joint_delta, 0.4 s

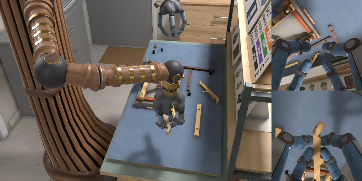R joints 66 79 -105 99 85 -76 -120, 629 -391 152, -7 12 -99, -90 43 11, 23, tips 0 -22 178, 21 2 178, 2 21 178, -20 -1 178. L joints 59 102 -112 127 83 -52 -10, 569 214 256, 13 -19 -97, -19 96 -21, 42, tips 0 31 179, 30 0 179, 0 -31 179, -31 0 179. Torso joints 509. Base. Camera 758 -1334 1052, -21 76 -61, 97 22 -5

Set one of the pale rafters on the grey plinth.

R490508562515621449789485t500504498i495495497m494494497r506506497 L474481517524413580321499t500500500i500500500m500500500r500500500 B500500500
